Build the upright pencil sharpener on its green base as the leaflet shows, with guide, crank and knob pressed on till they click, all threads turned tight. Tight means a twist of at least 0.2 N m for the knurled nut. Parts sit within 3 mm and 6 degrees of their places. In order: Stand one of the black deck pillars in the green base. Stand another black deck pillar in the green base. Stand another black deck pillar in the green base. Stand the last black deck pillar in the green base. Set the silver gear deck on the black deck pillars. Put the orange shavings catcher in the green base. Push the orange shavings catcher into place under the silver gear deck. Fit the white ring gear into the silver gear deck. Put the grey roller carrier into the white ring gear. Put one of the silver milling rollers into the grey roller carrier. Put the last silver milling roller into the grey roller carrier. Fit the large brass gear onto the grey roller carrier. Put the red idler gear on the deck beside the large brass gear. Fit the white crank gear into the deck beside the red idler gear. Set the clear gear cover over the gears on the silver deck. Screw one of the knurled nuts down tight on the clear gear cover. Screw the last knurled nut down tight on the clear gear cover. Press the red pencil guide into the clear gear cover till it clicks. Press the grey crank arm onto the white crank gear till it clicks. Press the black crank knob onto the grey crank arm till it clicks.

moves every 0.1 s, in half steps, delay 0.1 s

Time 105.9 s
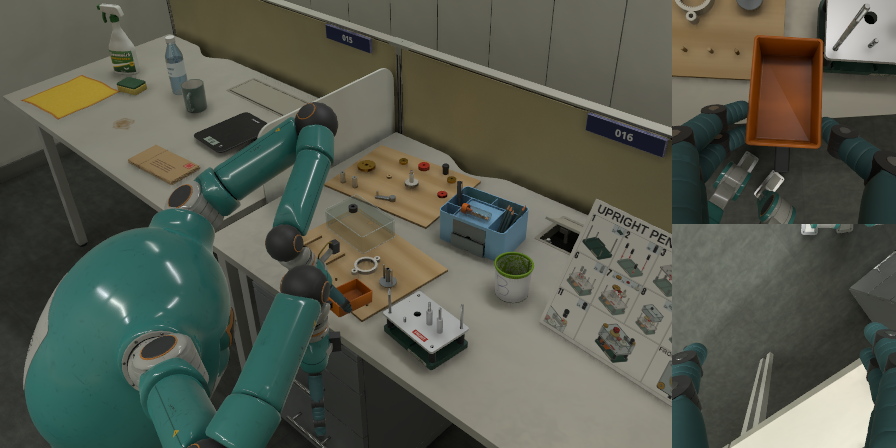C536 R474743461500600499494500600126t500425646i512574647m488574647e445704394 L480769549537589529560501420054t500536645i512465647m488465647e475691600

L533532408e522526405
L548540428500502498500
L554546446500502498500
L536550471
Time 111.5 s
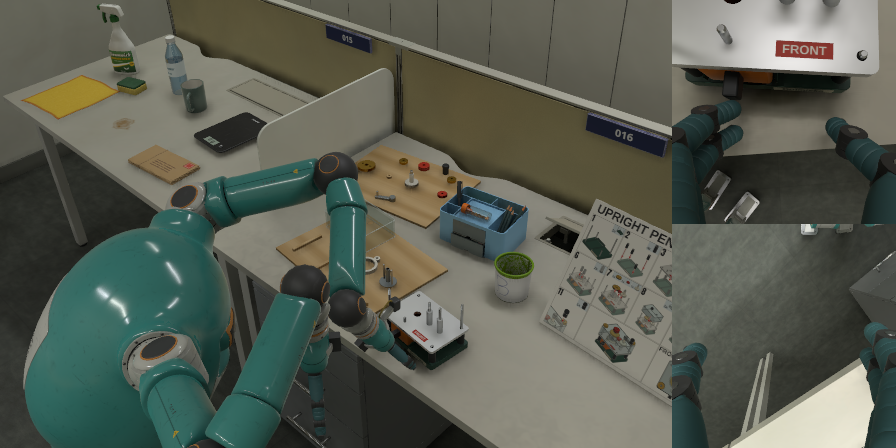C536 R474743460500600500494500600126t500425646i512574647m488574647e445704394 L511789527540586532560502420070t500544646i512457647m488457647e484708576

L509500507
Li500501500
hold
L508500507i500501500
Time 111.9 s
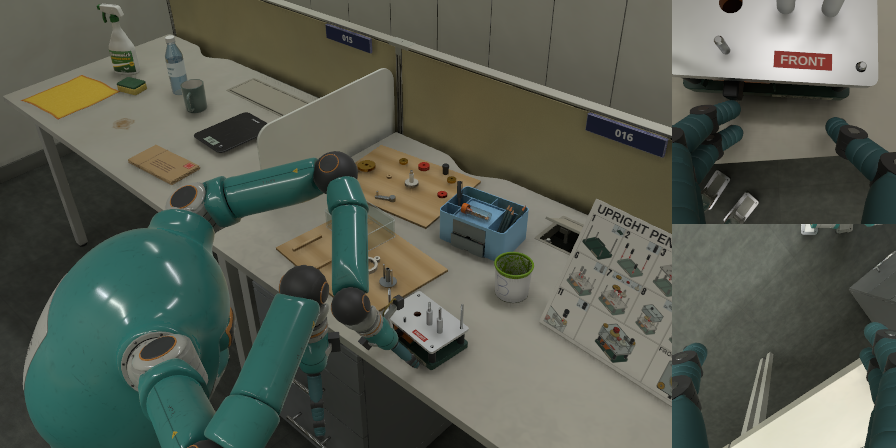C536 R474743460500600500494500600126t500425646i512574647m488574647e445704394 L512789528540586532561502421070t500544646i512456647m488457647e485708577

hold
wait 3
L506498504
L496490498
L485476489
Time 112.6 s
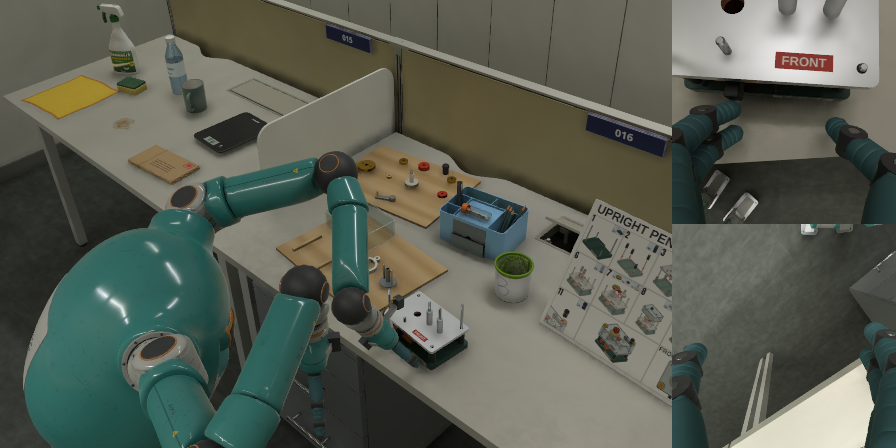C536 R474743460500600500494500600126t500425646i512574647m488574647e445704394 L513789528540586532561502421070t500544646i512457646m488457647e485708577

L479450484
L477428490
L457428509500498502500
L435438531498492504500
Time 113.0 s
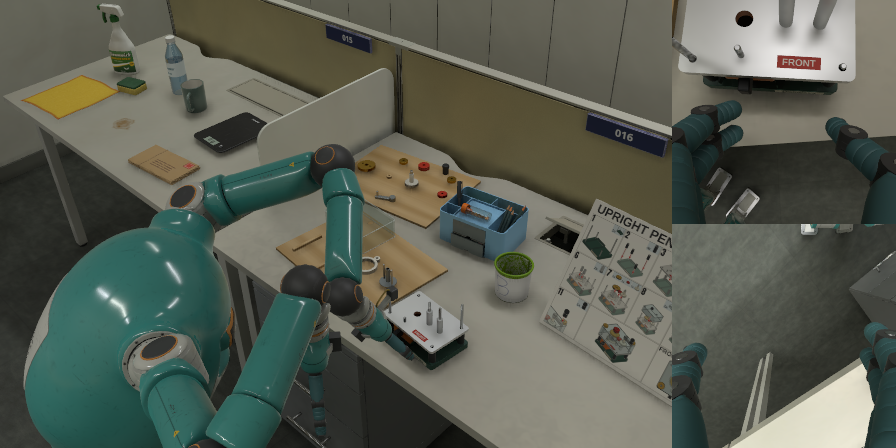C536 R474743461500600500494500600126t500425646i512574647m488574647e445704394 L510781526540586532560501420070t500544646i512457647m488457647e483702577

L428452552493484508500e481458557
L430462569489478513500e480466579
L441474586487472515500e476478598
L450484596485468515500
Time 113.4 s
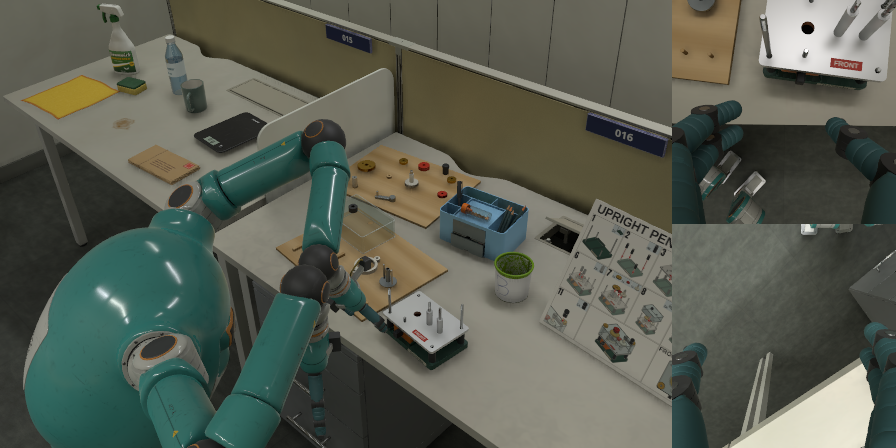C536 R474743460500600500494500600126t500425646i512574647m488574647e445704394 L494768536533589531568501427070t500544646i512457647m488457647e479693589

L460494601483466517500
L470500606483466517500
L479508609481468513500
L487516609481468511500e424528628
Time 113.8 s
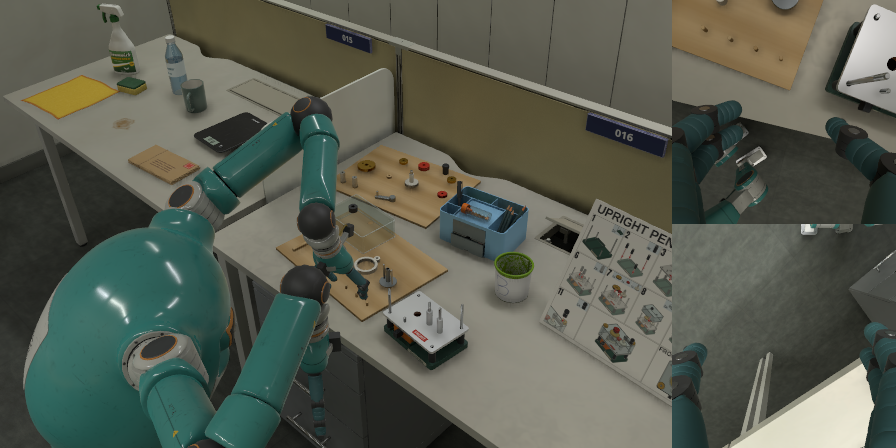C536 R474743460500600500494500600126t500425646i512574647m488574647e445704394 L485766557516595525583501445070t500544646i512457647m488457647e471694615

L495524608481468511500e412530617
L505530609481468509500
L516536606481470507500
L526542598484474505500
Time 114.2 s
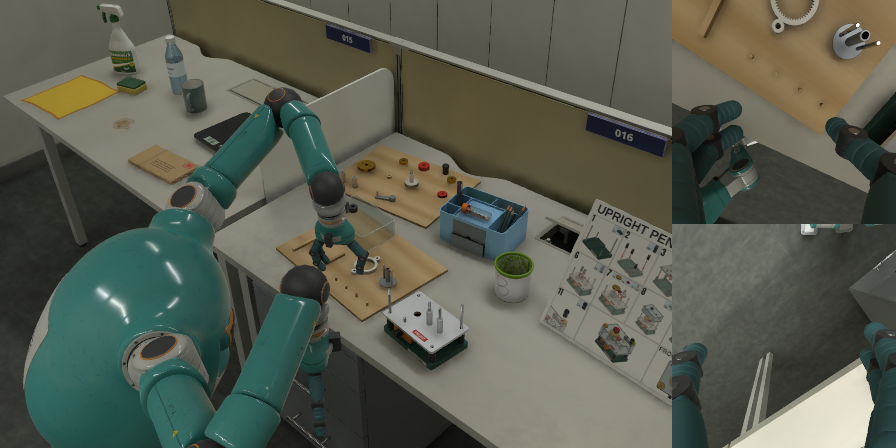C536 R474743460500600500494500600126t500425646i512574647m488574647e445704394 L483771581505599513594500466070t500544646i512457647m488457647e452701641

L537548589486478503500
L544552578490482503500
L542548557494490502500
L535538537498496500500
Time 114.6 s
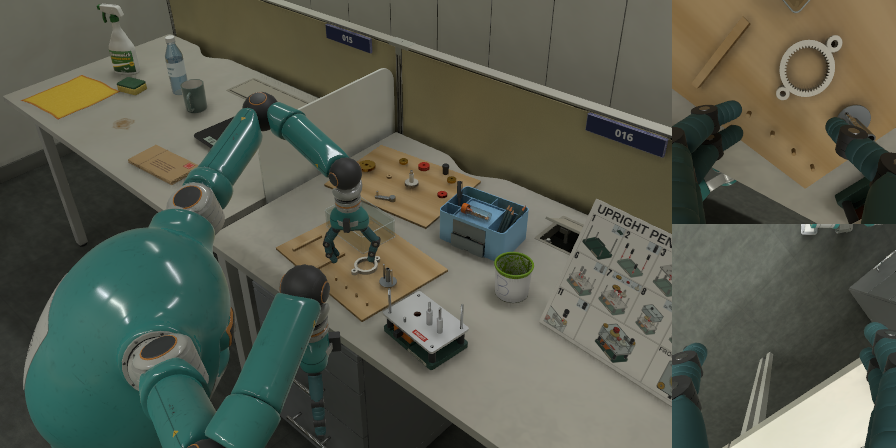C536 R474743461500600500494500600126t500425646i512574647m488574647e445704394 L490781600500600501598501483070t500544646i512457647m488457647e439709652

L521520518
L508506505
hold
hold
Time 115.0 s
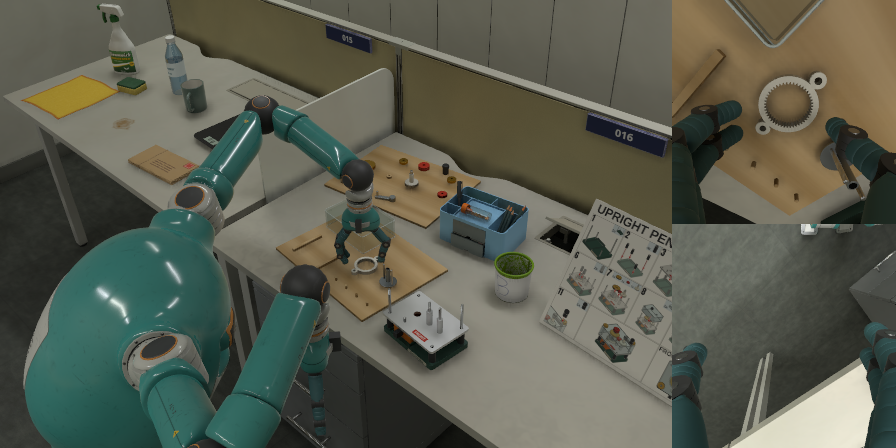C536 R474743460500600500494500600126t500425646i512574647m488574647e445704394 L495786605500600500599500484070t500544646i512457647m488457647e440711652

L506514504500498500500
L511528511500496500500e508502497
L509528509500496500500
L504520504
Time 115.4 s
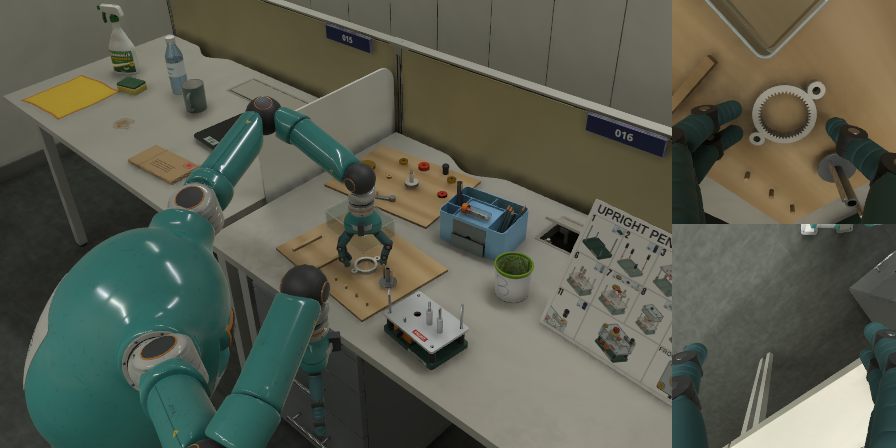C536 R474743461500600500494500600126t500425646i512574647m488574647e445704394 L497790606499600500599501486070t500544646i512457647m488457647e441711651

L500514502
L500510500
hold
L498506500
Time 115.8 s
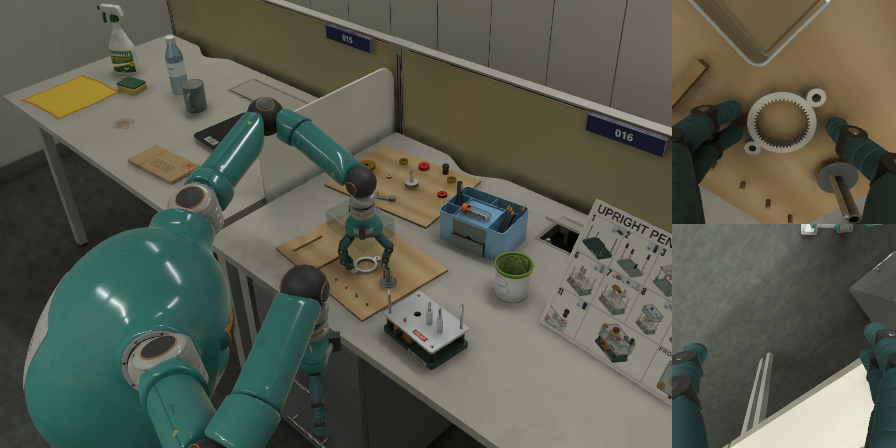C536 R474743460500600500494500600126t500425646i512574647m488574647e445704394 L497792606500600500599500487070t500544646i512457647m488457647e442712651

hold
hold
L500502500i500499500
L500498500
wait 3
Lt500495500i500505500m500505500
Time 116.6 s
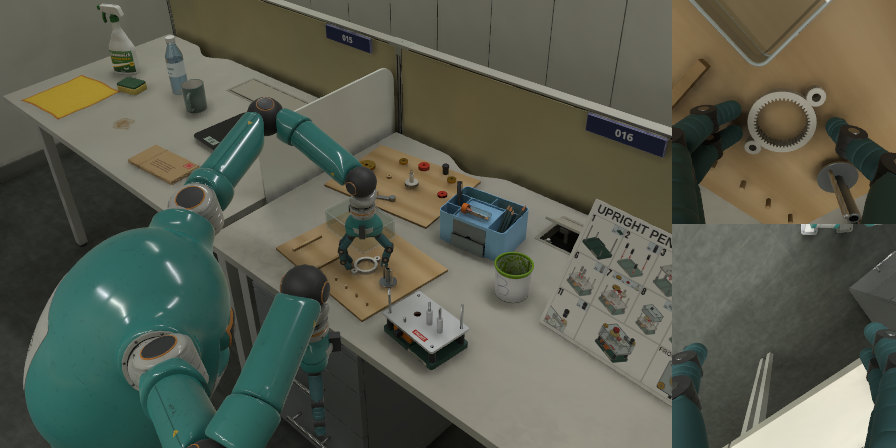C536 R474743460500600500494500600126t500425646i512574647m488574647e445704394 L497792606500600500599500487070t500544646i512457646m488457647e442712651

hold
Li500505500m500505500
Lt500495500i500505500m500505500
Lt500495500i500505500m500505500
Lt500495500i500505500m500505500
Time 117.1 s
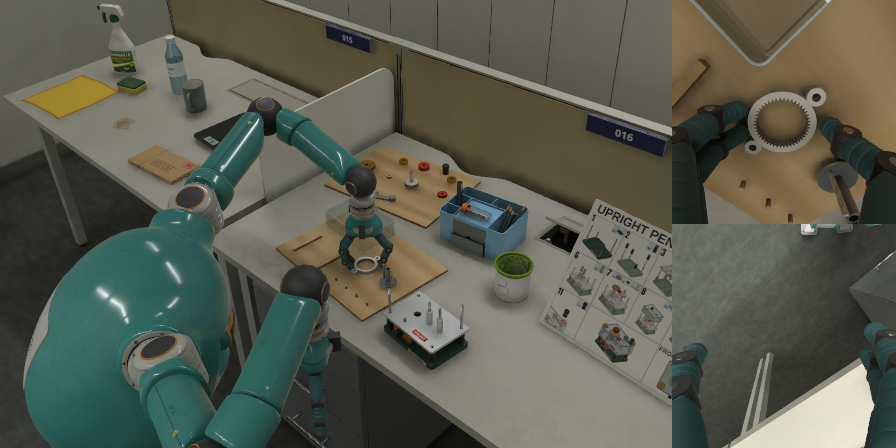C536 R474743460500600500494500600126t500425646i512574647m488574647e445704394 L497792606500600500599500487058t500538646i512463646m488463647e442712651

Lt500495500i500505500m500505500
Lt500498500i500505500m500505500
Lt500498500i500501500m500502500
Lt500494498i500503499m500504499
Lt500490498i500505499m500506499
Lt500490498i500506499
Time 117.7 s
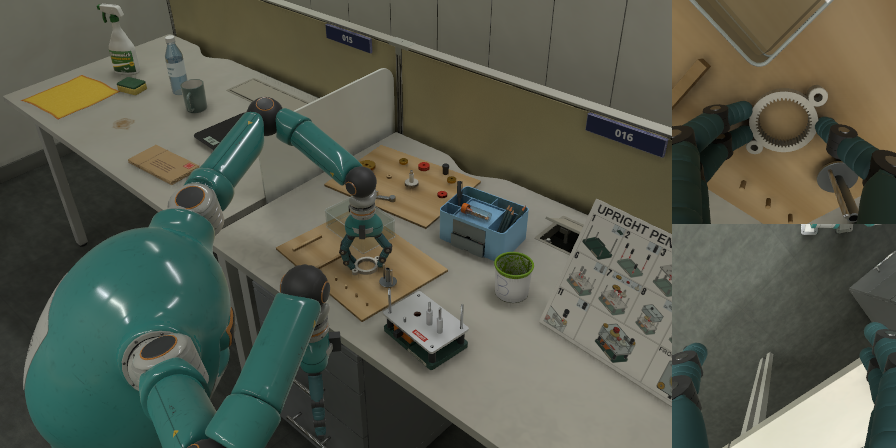C536 R474743460500600500494500600126t500425646i512574647m488574647e445704394 L497792606500600500599500487052t500535646i512466647m488466647e442712651

L500496500t500490498i500507499m500508498
L500490500
L500482500
L500476500i500507499m500507499
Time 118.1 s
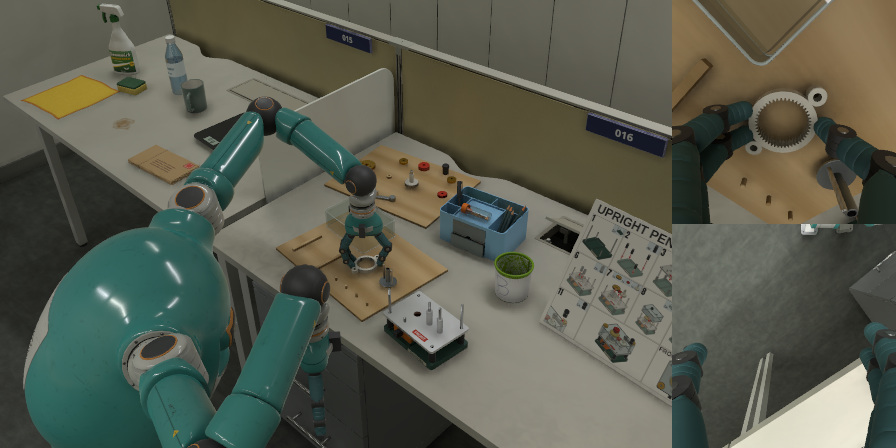C536 R474743460500600500494500600126t500425646i512574647m488574647e445704394 L497791606500600500599500487050t500534645i512467646m488467647e441711651

L500476500
hold
hold
hold
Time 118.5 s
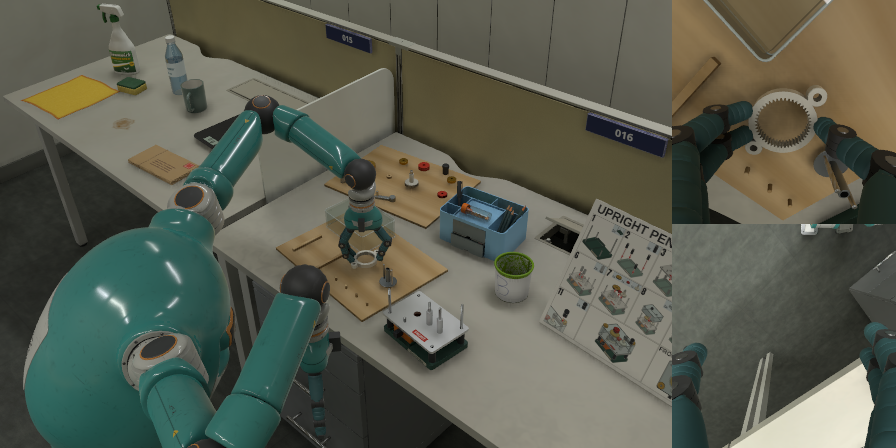C536 R474743460500600500494500600126t500425646i512574647m488574647e445704394 L497787606500600500599500487050t500534645i512467646m488467647e440710652

L502476494
L505448490
L510424481
L512410473e511470485
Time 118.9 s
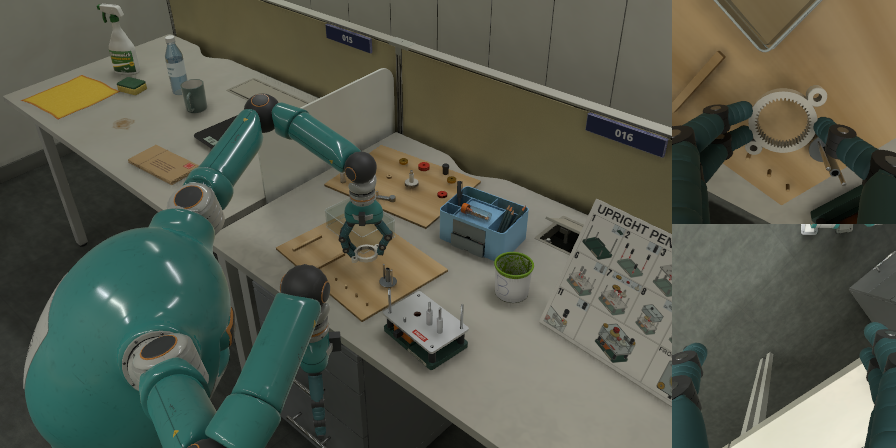C536 R474743461500600500494500600126t500425646i512574647m488574647e445704394 L497779605500600500599500487050t500534645i512467646m488467647e440709651

L517404465
L519404461
L519406459
L522408456
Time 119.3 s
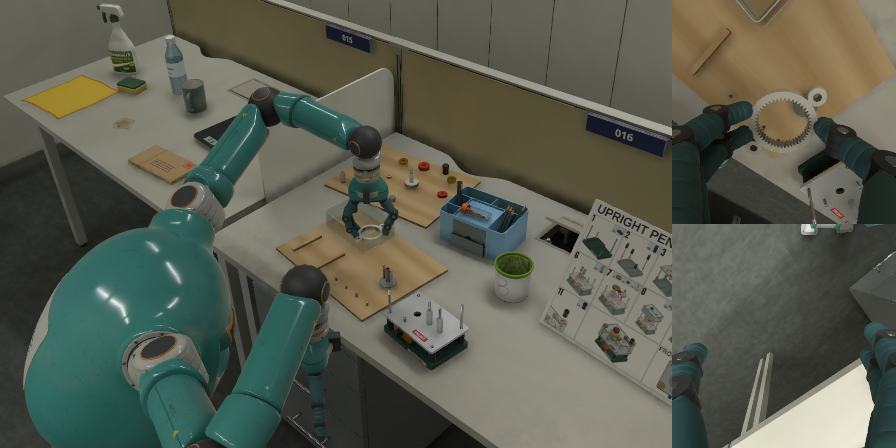C536 R474743460500600500494500600126t500425646i512574647m488574647e445704394 L501758597500600500599500487050t500534645i512467646m488467647e444703647

L522410454
L524410450e534460455
L524414448
L526416444502500498500
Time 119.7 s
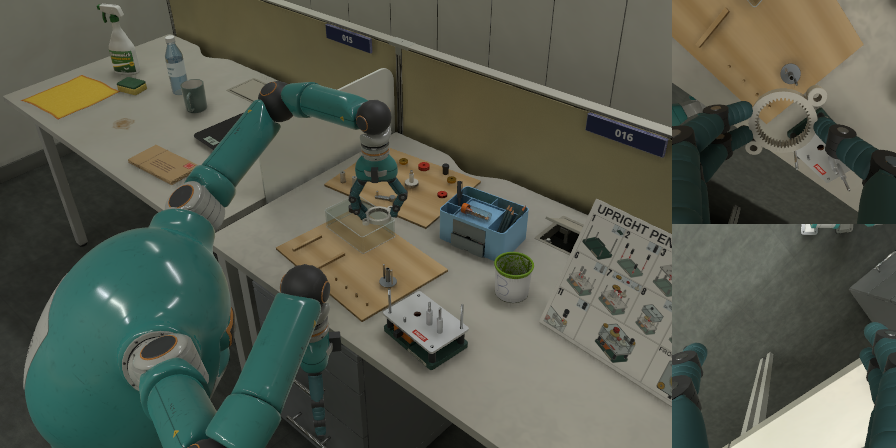C536 R474743461500600500494500600126t500425646i512574647m488574647e445704394 L506739587500600500599500486050t500534645i512467646m488467647e452696639

L529422440
L531426434500502498500
L536440427498502498500
L540458421496500496500
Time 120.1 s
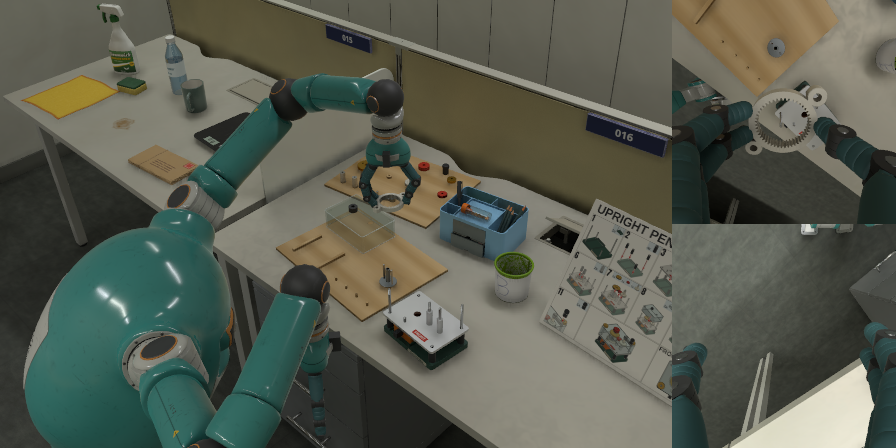C536 R474743461500600500494500600126t500425646i512574647m488574647e445704394 L512722573501600501599499486050t500534645i512467646m488467647e460688625

L541498419498500498500e536488427
L534538424502500500500
L527570442
L519590459
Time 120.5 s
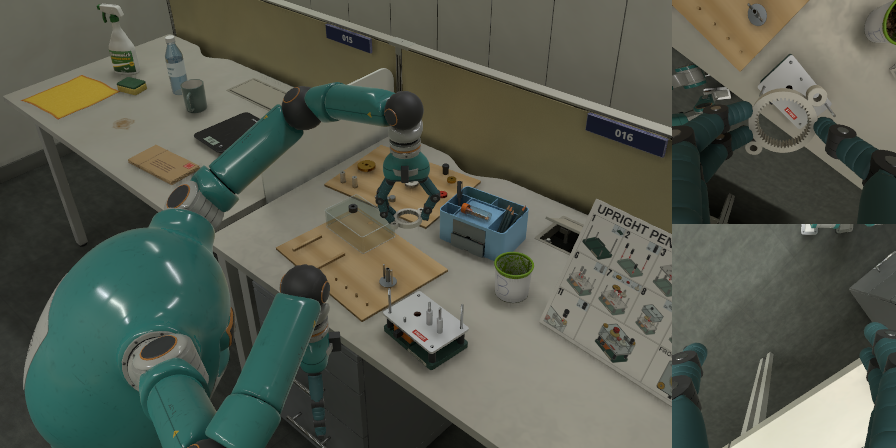C536 R474743460500600500494500600126t500425646i512574647m488574647e445704394 L520724556501600501599499486050t500534645i512467646m488467647e469686609

L514600473
L510602481500502500500
L505602486
L503604490e513536509
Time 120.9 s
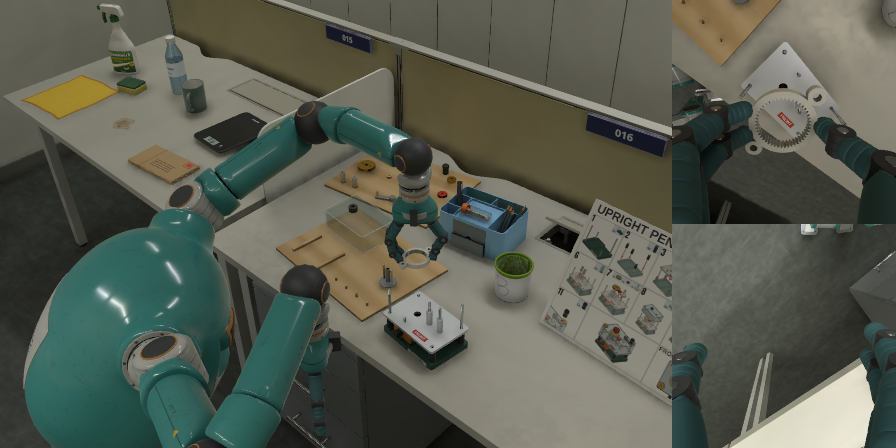C536 R474743461500600500494500600126t500425646i512574647m488574647e445704394 L523746551501600501599499485050t500534645i512467646m488467647e474694607

L502604494e511536509
L502598496e514538505
L500582498
L500562498
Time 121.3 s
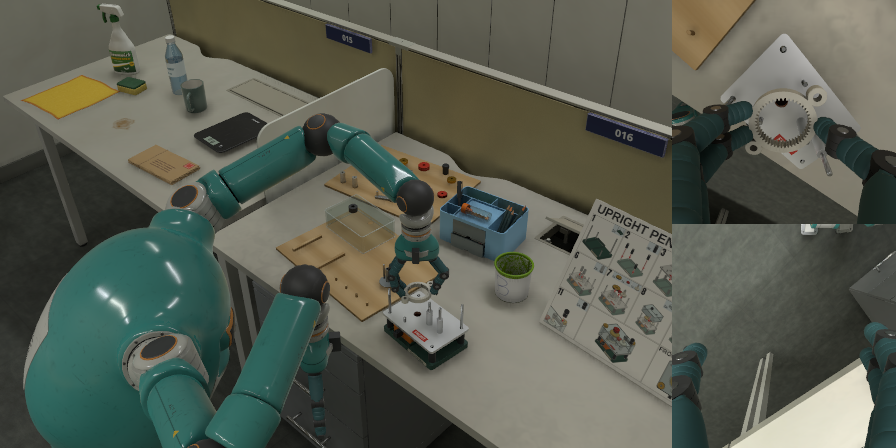C536 R474743461500600500494500600126t500425646i512574647m488574647e445704394 L524767550501600501599499485050t500534645i512467646m488467647e478702608

L500536500
hold
hold
hold
hold
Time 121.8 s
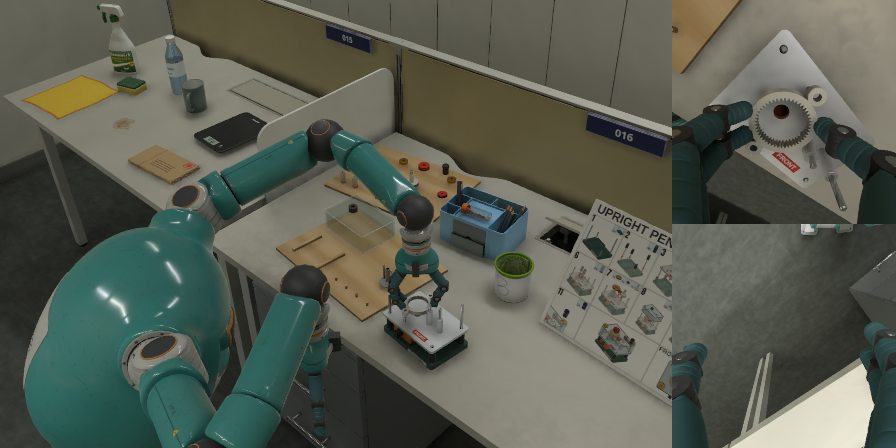C536 R474743460500600500494500600126t500425646i512574647m488574647e445704394 L524774550501600501599499485050t500534645i512467646m488467647e479706608

L498502498
L496506496502498500500
L498508498
L500506500
L500504500
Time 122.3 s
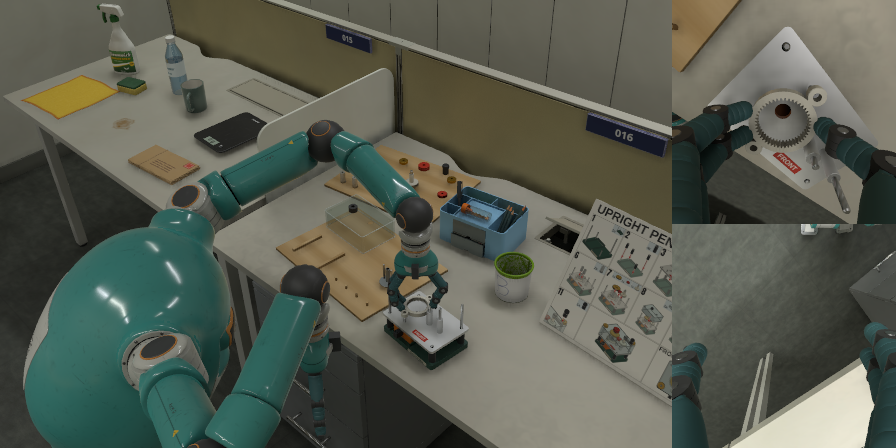C536 R474743460500600500494500600126t500425646i512574647m488574647e445704394 L523775549501600502599499486050t500534645i512467646m488467647e479706608

L500504500
L500504500
L500504500
L500504500
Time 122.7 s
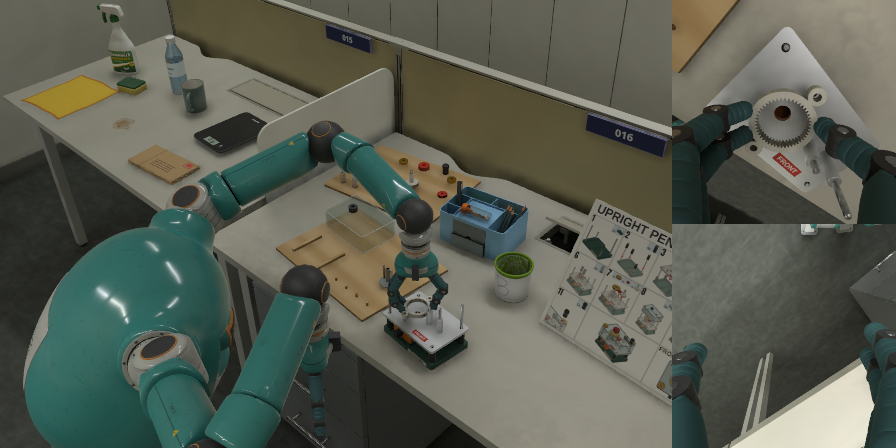C536 R474743460500600500494500600126t500425646i512574647m488574647e445704394 L524776549501600502599499486050t500534645i512467646m488467647e479707608

L500506500
L500508500
L498510500
L498512500
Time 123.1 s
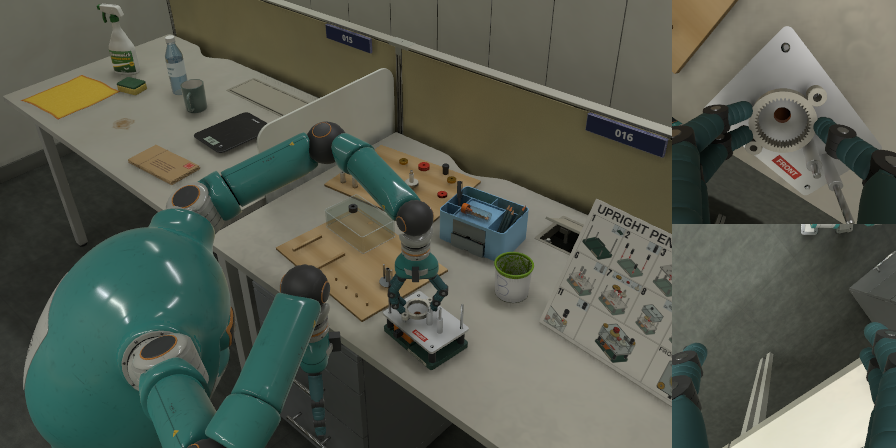C536 R474743460500600500494500600126t500425646i512574647m488574647e445704394 L524777549501600502599499486050t500534645i512467646m488467647e480707608

L498514498
hold
hold
L500500498500500498500
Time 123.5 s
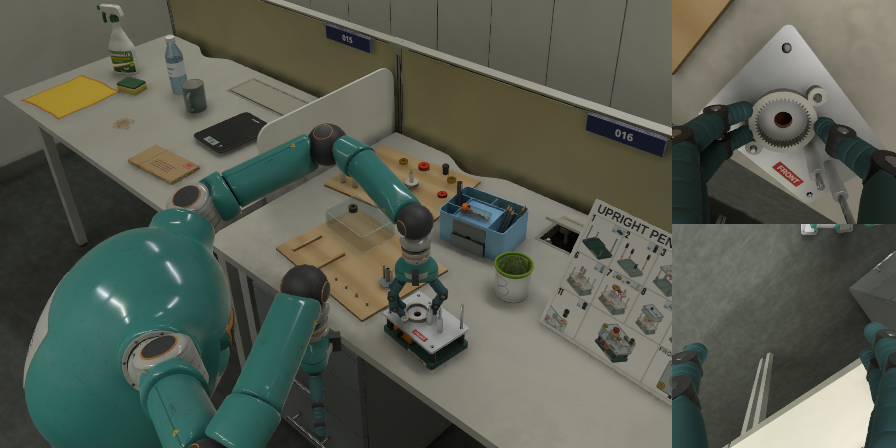C536 R474743461500600500494500600126t500425646i512574647m488574647e445704394 L523779549501600502599500486050t500534645i512467646m488467647e480709608

hold
Lt500493499i500506499m500506499
Lt500498500i500502500m500502500
Lt500501500i500499500m500499500
Lt500502500i500498500m500498500
Lt500503500i500496500m500496500
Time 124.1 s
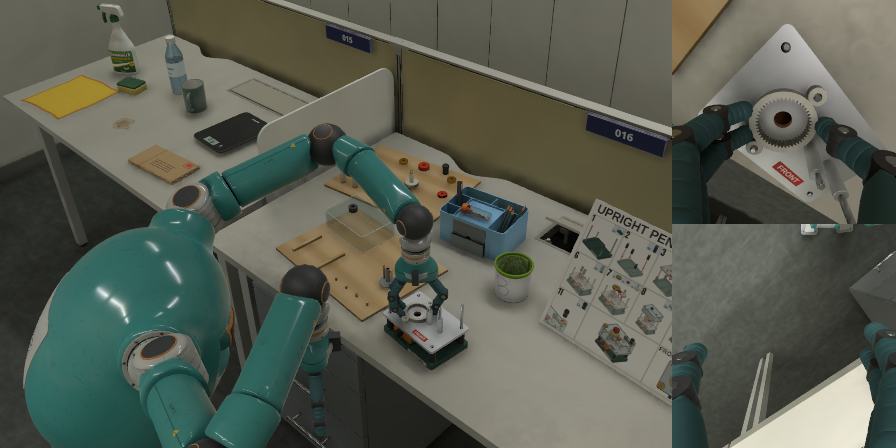C536 R474743461500600500494500600126t500425646i512574647m488574647e445704394 L523779549501600501599499485053t500536646i512466647m488466647e480709608

Lt500504500i500495500m500495500
Lt500507500i500490500m500491500
L498500500i500489500m500490500
Li500489500m500491500
Li500491500m500494500
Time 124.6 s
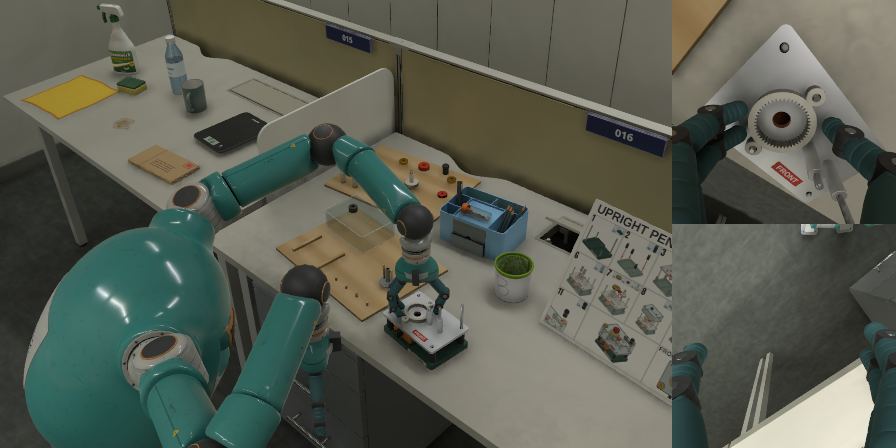C536 R474743461500600500494500600126t500425646i512574647m488574647e445704394 L524779549501600501599499485065t500542646i512461647m488459646e480709608

Li500493499
hold
Li500497499m500499500
L500492498i500499500m500501500
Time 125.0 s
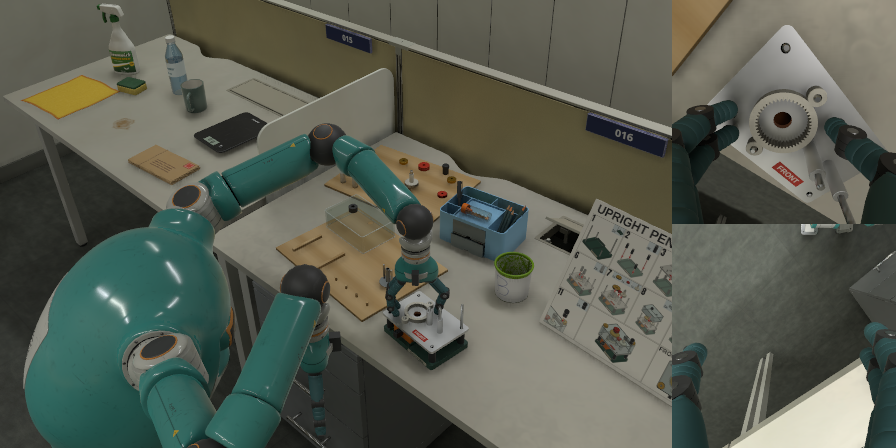C536 R474743461500600500494500600126t500425646i512574647m488574647e445704394 L523779549501600501599499485073t500543646i512453646m488454646e480709608

L500484498i500501500
L500474498m500502500
L498472498i500502500m500503500
L500482500i500502500m500503500
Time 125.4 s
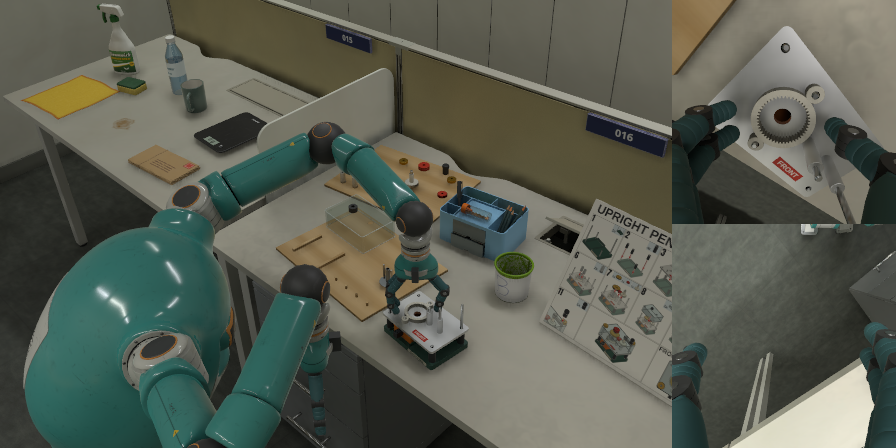C536 R474743461500600500494500600126t500425646i512574647m488574647e445704394 L523777549501600501599499485072t500543646i512454646m488454646e479707608

Li500502500
Li500502500
hold
L502498500t500496500i500505500m500504500
L517492513500498500500t500488500i500512500m500512500
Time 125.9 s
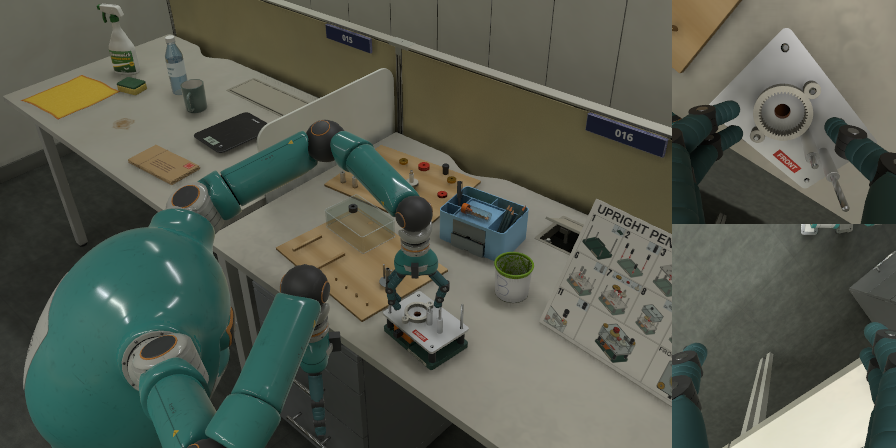C536 R474743461500600500494500600126t500425646i512574647m488574647e445704394 L523774549502600501599499485070t500543646i512456646m488457646e479706608

L534484529500494500500i500512500m500512500
L544478552500486500500t500488500i500512500m500512500
L545476570500476500500t500488500i500512500m500512500
L531478585500464500500t500490500i500512500m500511500
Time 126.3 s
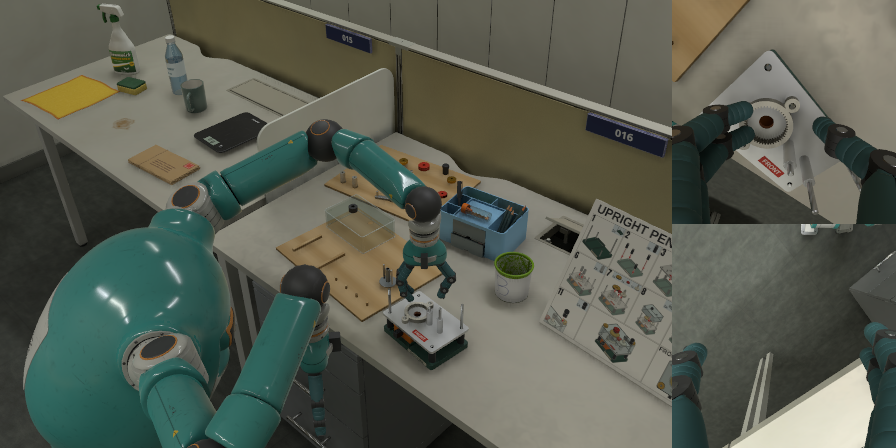C536 R474743460500600500494500600126t500425646i512574647m488574647e445704394 L530771555501600501600499490046t500532646i512468646m488469647e479706609

L515484591500454500500t500494500i500504500m500505500e474488544
L491494592498448502500t500497500i500504500m500504500
L469500588498446502500t500497499i500501500
L446512576500448500500t500494498i500504499m500504499
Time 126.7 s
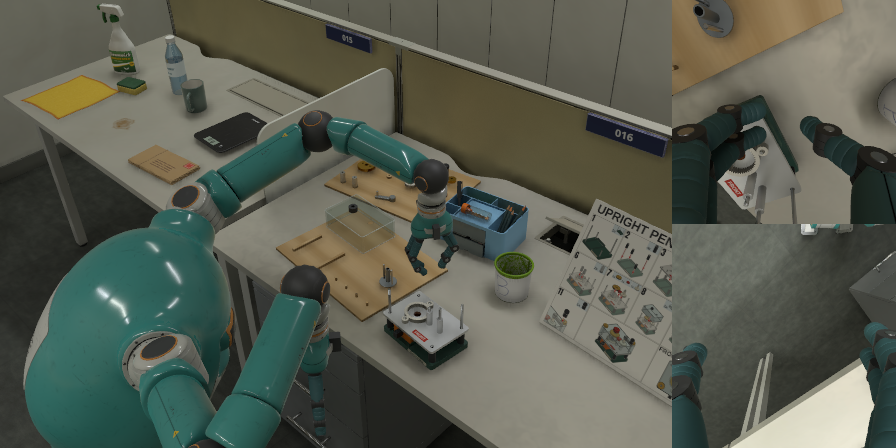C536 R474743460500600500494500600126t500425646i512574647m488574647e445704394 L533768574500600501597500523028t500522646i512477646m488478647e473705619

L431520559500452500500t500498500i500501500m500501500
L421524538498462500500t500501500i500501500
L420526520498474502500t500503501
L433524509500486502500
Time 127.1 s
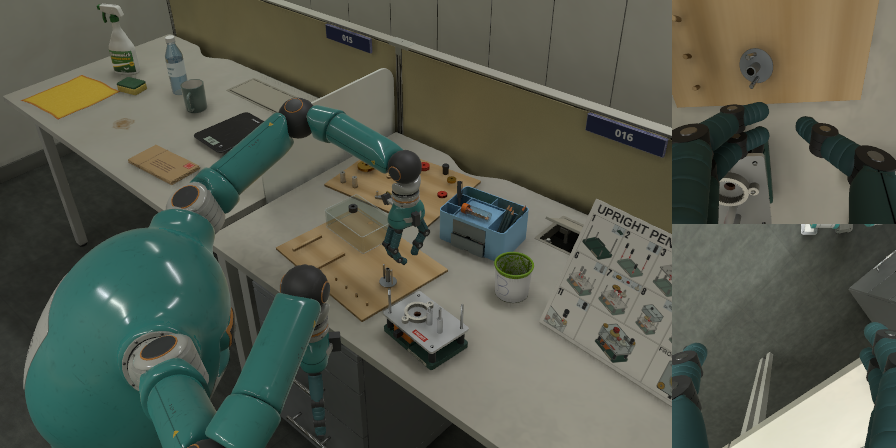C536 R474743461500600500494500600126t500425646i512574647m488574647e445704394 L521771587501600500585499553022t500519645i512479646m488480646e461704634

L452520500500494502500e476494518
L474510498e489494507
L492502497
L500500498500500500500
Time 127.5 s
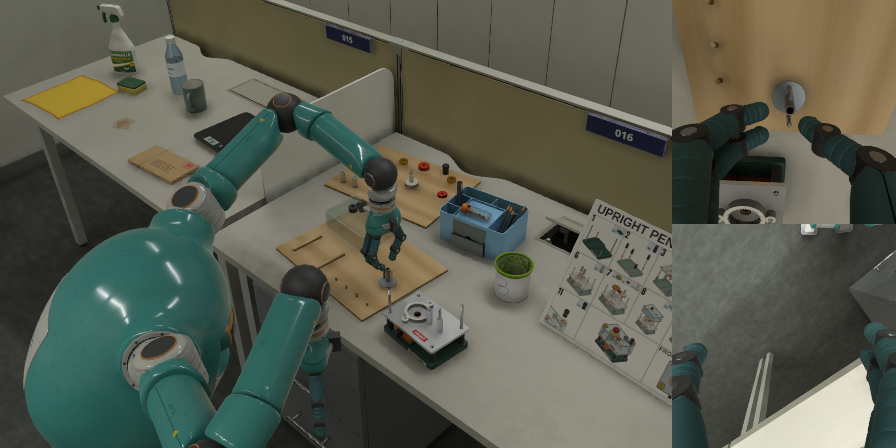C536 R474743460500600500494500600126t500425646i512574647m488574647e445704394 L508775588500600500580500561024t500521645i512480646m488480646e456704640

hold
L500500500
L502502502
L506514506
L509526511
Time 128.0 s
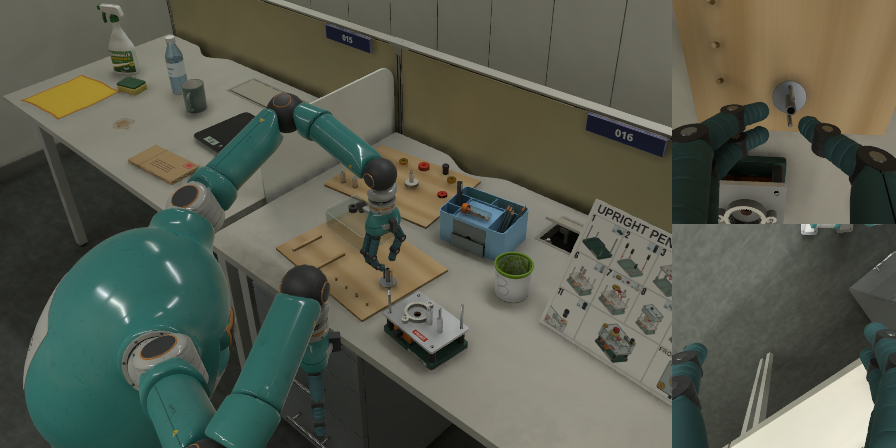C536 R474743460500600500494500600126t500425646i512574647m488574647e445704394 L508776588500600500580500561024t500521645i512480646m488480646e456704640

L507534509
L504534502
L502528500
L502520500
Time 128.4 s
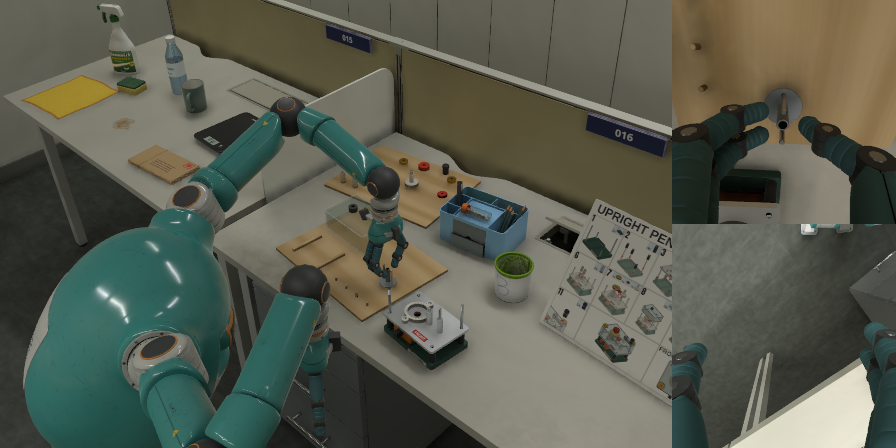C536 R474743461500600500494500600126t500425646i512574647m488574647e445704394 L509782590500600500579500561024t500521645i512480646m488480646e457707640

L500512500
hold
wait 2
Lt500495500i500504500m500505500
hold
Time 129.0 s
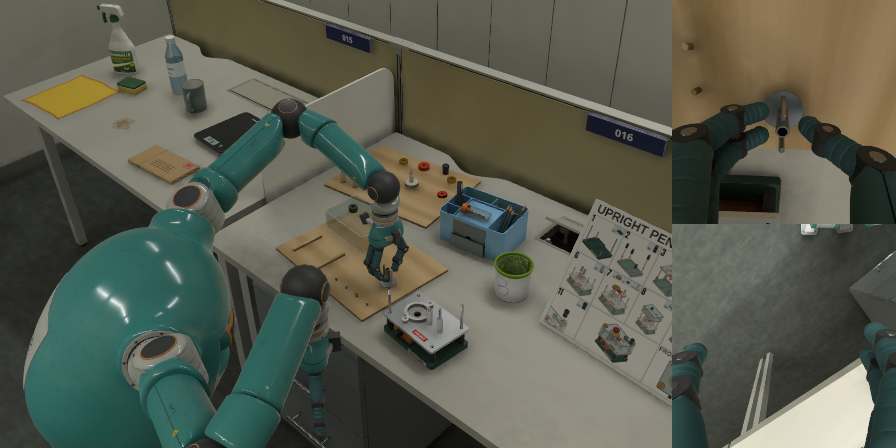C536 R474743460500600500494500600126t500425646i512574647m488574647e445704394 L509785589500600500580500561024t500521645i512480646m488480646e457708640

Lt500495500i500504500m500505500
Lt500495500i500504500m500505500
Lt500495500i500504500m500505500
Lt500495500i500504500m500505500
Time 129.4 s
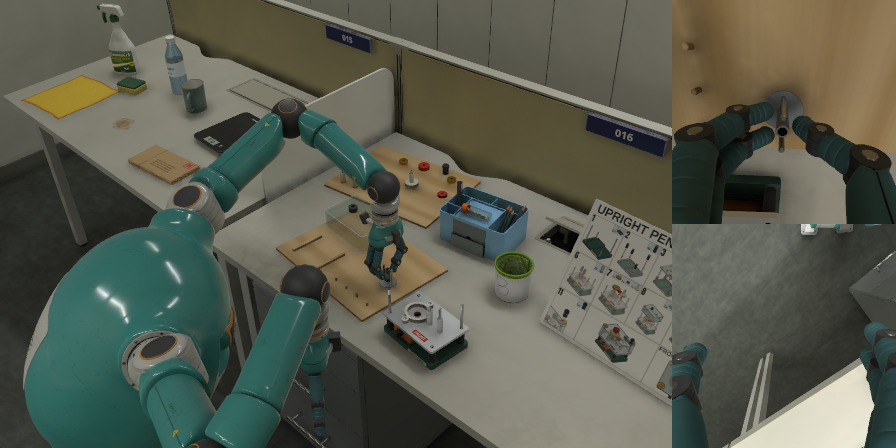C536 R474743460500600500494500600126t500425646i512574647m488574647e445704394 L509785589500600500580500561015t500516645i512483646m488485647e457708640

Lt500495500i500504500m500505500
Lt500495500i500504500m500505500
Lt500501500i500504500m500501500
Lt500497498i500501499m500503498
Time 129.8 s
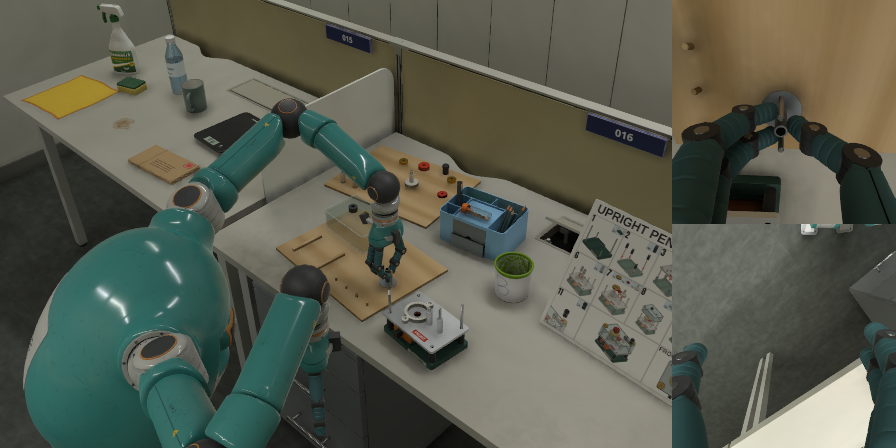C536 R474743460500600500494500600126t500425646i512574647m488574647e445704394 L509785589500600500580500561005t500511646i512488647m488489647e457708640

Lt500493496i500503498m500505497
hold
L500496500i500504498
L500490500m500504499
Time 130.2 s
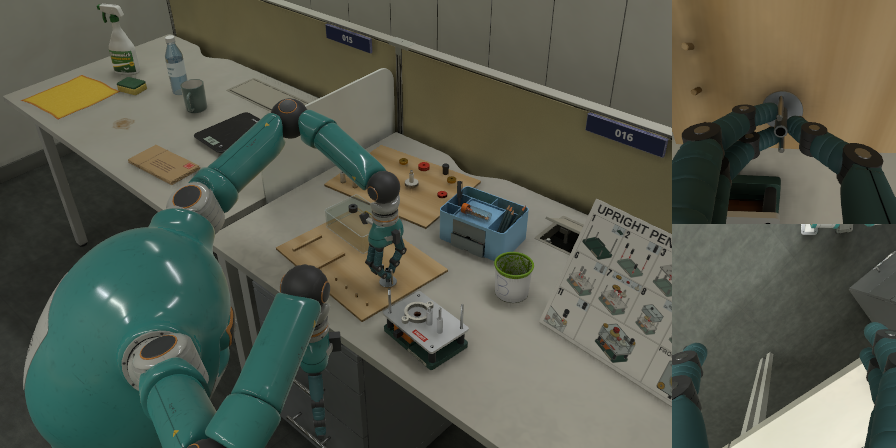C536 R474743460500600500494500600126t500425646i512574647m488574647e445704394 L509785589500600500580500561004t500510645i512488646m488490646e457708640

L500482500t500494498
L500474500
L500476500
hold
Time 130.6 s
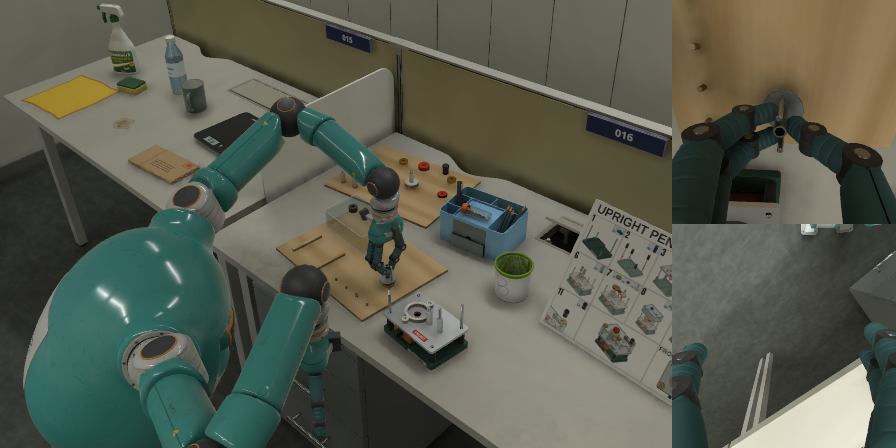C536 R474743460500600500494500600126t500425646i512574647m488574647e445704394 L509782590500600500580500561004t500510645i512488646m488490647e457707640

hold
hold
L505478486498500502500
L510456471498502502500
